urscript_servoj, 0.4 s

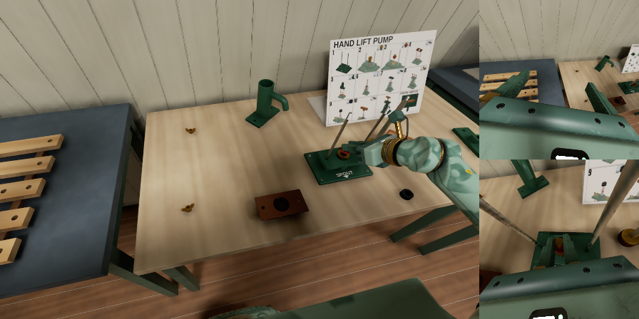R joints -6 50 9 106 -133 50 -26, 497 -431 102, 75 20 -63, 26 -97 0, 17. L joints 21 68 57 138 -125 120 -23, 348 381 509, 86 -23 -45, -30 -95 -9, 110. Torso joints 314. Base. Head -12 52. Camera 149 -16 583, 60 -13 -79, -21 -98 0
servoj([-0.0979, 0.8657, 0.1584, 1.8497, -2.3236, 0.8783, -0.4498]) # right
rq_move(216) # right
servoj([0.3581, 1.1818, 0.9969, 2.4049, -2.1839, 2.0946, -0.3938]) # left
rq_move(0) # left
set_torso([0.314])
set_base([0.000, 0.000, 0.0000])
set_head([-0.2105, 0.9077])

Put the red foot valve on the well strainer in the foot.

servoj([-0.0914, 0.8469, 0.1378, 1.8221, -2.3190, 0.8518, -0.4676]) # right
rq_move(255) # right
